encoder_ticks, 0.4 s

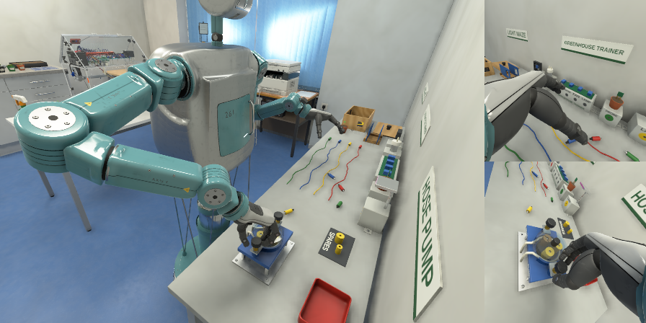R joints 65 79 -88 119 74 -33 -3, 391 -287 110, 0 0 -100, 70 71 0, 32, tips 15 23 124, 24 70 125, 6 70 125. L joints -24 23 20 144 13 -56 79, 396 343 202, 66 -40 -63, -59 -80 -11, 96, tips 15 12 123, 21 -106 124, 4 -106 125. Torso joints 389. Base. Camera 572 -658 575, -46 74 -49, 83 55 4
2789,2943,1049,3403,2887,1668,2009,32,15,23,124,24,70,125,6,70,125,1774,2312,2271,3684,2191,1407,2947,96,15,12,123,21,-106,124,4,-106,125,389,0,0,2048

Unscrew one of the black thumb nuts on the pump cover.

2583,2910,1235,3532,2408,1434,2728,32,15,24,124,24,70,125,6,70,125,1775,2312,2272,3684,2192,1406,2947,96,15,12,123,21,-106,124,4,-106,125,389,0,0,2048
